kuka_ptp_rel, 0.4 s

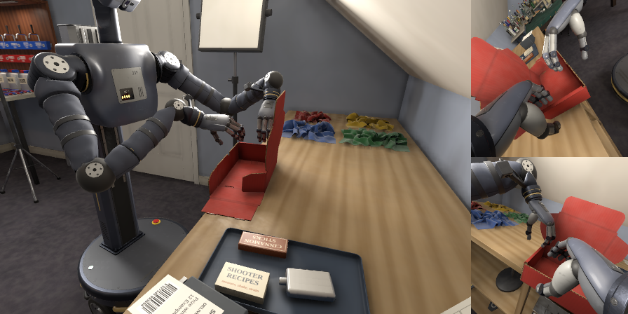R joints 42 13 -66 119 7 -67 65, 450 143 869, 20 50 -84, 85 35 40, 66, tips 15 5 125, 18 84 126, 4 89 126, -12 89 121, -28 90 109. L joints 40 38 -16 94 78 -98 -46, 531 250 861, 0 0 -100, -27 96 0, 47, tips 15 -16 124, 21 -78 125, 4 -78 126, -13 -78 122, -28 -80 109. Torso joints 597. Base. Camera 935 -635 1177, -47 79 -39, 86 51 0

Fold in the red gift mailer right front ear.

R: PTP_REL {A1 11.18, A2 23.35, A3 0.99, A4 -1.07, A5 48.10, A6 18.88, A7 -29.57}
R: GRIP(68.1)
R: SET_index({index_x 1.2, index_y 0.8, index_z 0.1})
L: PTP_REL {A1 1.66, A2 -2.23, A3 -2.11, A4 0.80, A5 -1.95, A6 0.24, A7 2.92}
L: GRIP(47.3)
SET_base({forward 0.0, left 0.0, turn_left 0.05})
